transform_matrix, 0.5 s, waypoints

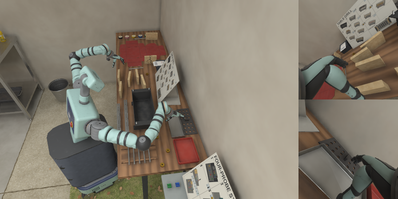R 660 -319 912, 2 -1 -100, 94 -35 3, 81, tips 13 -25 94, 18 103 96, 3 105 96. L 488 353 1052, 0 0 -100, -100 0 0, 81, tips 13 10 103, 18 -89 104, 3 -90 105. Base. Camera 83 -995 2026, 33 62 -72, 88 -47 0
right matrix: 0.347 0.938 0.022 0.660 0.938 -0.347 -0.014 -0.319 -0.005 0.025 -1.000 0.912; gripper: 0.081; thumb: 0.013 -0.025 0.094; index: 0.018 0.103 0.096; middle: 0.003 0.105 0.096
left matrix: 0.001 -1.000 -0.002 0.488 -1.000 -0.001 0.000 0.353 0.000 0.002 -1.000 1.052; gripper: 0.081; thumb: 0.013 0.010 0.103; index: 0.018 -0.089 0.104; middle: 0.003 -0.090 0.105
base: 0.000 0.000 0.000

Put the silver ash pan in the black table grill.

right matrix: 0.347 0.938 0.022 0.660 0.938 -0.347 -0.014 -0.319 -0.006 0.026 -1.000 0.881; thumb: 0.013 -0.022 0.096; index: 0.018 0.099 0.098; middle: 0.003 0.102 0.097
left matrix: 0.001 -1.000 -0.002 0.488 -1.000 -0.001 0.001 0.353 -0.001 0.002 -1.000 1.052
